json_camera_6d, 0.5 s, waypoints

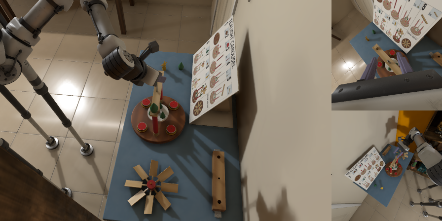R -34 -122 838, 40 0 92, 79 51 -34, 53. Base. Camera 940, 0 -54 -84
{"arm": {"position": [-0.034, -0.122, 0.838], "rotation": [0.468, -0.860, -0.205, 0.790, 0.511, -0.340], "gripper": 0.053}, "base": [0.000, 0.000, 0.000]}

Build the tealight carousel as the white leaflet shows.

{"arm": {"position": [0.012, -0.229, 0.977], "rotation": [0.459, -0.870, -0.183, 0.808, 0.494, -0.322], "gripper": 0.052}, "base": [0.000, 0.000, 0.000]}
